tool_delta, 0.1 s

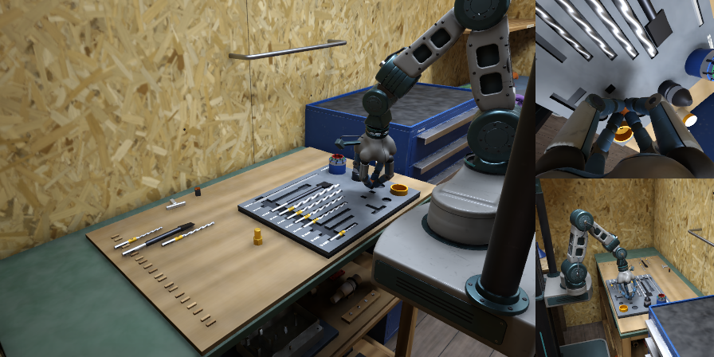R 285 489 1036, 5 97 24, 69 -21 69, 6, tips 0 -12 157, 14 0 158, 0 12 157, -15 0 158. Base. Camera 567, -1 42 91, 100 3 0

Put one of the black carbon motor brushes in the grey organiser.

R499510512498500505494t500512494i480500489m498483490r519499490 B500500500
